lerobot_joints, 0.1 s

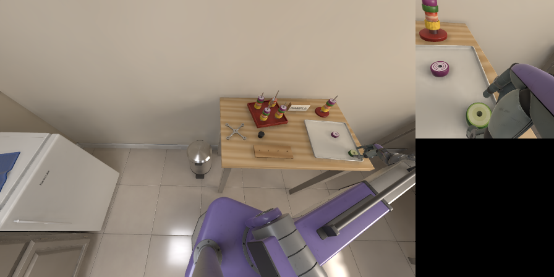R joints 46 80 250 43 -60 -34, 686 -462 39, 15 41 -90, 94 -34 0, 29, tips 15 14 122, 15 81 123, 6 36 87, -9 32 78, -18 33 70. Torso joints 706. Base. Camera 20 194 811, 49 19 -85, 36 -93 0
{"j1.pos": 46.3, "j2.pos": 79.6, "j3.pos": 250.1, "j4.pos": 42.5, "j5.pos": -59.6, "j6.pos": -33.5, "grip.pos": 31, "thumb_x.pos": 15.0, "thumb_y.pos": 14.5, "thumb_z.pos": 121.8, "index_x.pos": 15.5, "index_y.pos": 81.0, "index_z.pos": 122.6, "middle_x.pos": 5.9, "middle_y.pos": 35.9, "middle_z.pos": 86.8, "ring_x.pos": -8.6, "ring_y.pos": 31.7, "ring_z.pos": 78.4, "little_x.pos": -18.1, "little_y.pos": 32.6, "little_z.pos": 70.5, "t1.pos": 705.7, "forward.pos": 0.0, "left.pos": 0.0, "turn_left.pos": 0.0}

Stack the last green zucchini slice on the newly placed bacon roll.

{"j1.pos": 46.2, "j2.pos": 78.2, "j3.pos": 253.0, "j4.pos": 43.1, "j5.pos": -58.5, "j6.pos": -34.6, "grip.pos": 24, "thumb_x.pos": 15.0, "thumb_y.pos": 19.5, "thumb_z.pos": 120.8, "index_x.pos": 15.5, "index_y.pos": 72.0, "index_z.pos": 122.6, "middle_x.pos": 5.9, "middle_y.pos": 34.9, "middle_z.pos": 83.8, "ring_x.pos": -8.6, "ring_y.pos": 30.7, "ring_z.pos": 75.5, "little_x.pos": -17.1, "little_y.pos": 31.6, "little_z.pos": 68.5, "t1.pos": 705.7, "forward.pos": 0.0, "left.pos": 0.0, "turn_left.pos": 0.0}
